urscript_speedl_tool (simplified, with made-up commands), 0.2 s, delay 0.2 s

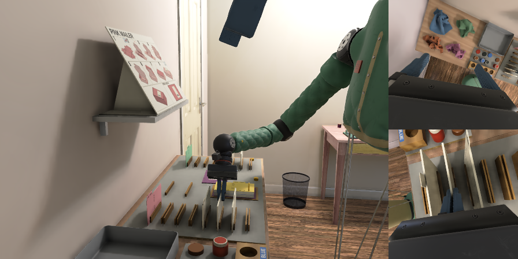R 93 485 1082, -10 82 -56, -98 0 19, 4. L 38 -31 286, -36 93 1, 5 0 100, 110. Base. Camera 573, 0 21 98, 100 1 0

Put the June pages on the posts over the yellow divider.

right: speedl(in_tool([0.019, -0.003, -0.028, 0.00, 0.00, 0.00]), a=5)
right: rq_move(255)
left: speedl(in_tool([0.000, 0.000, 0.000, 0.00, 0.00, 0.00]), a=5)
left: rq_move(0)
set_base([0.000, 0.000, 0.00])
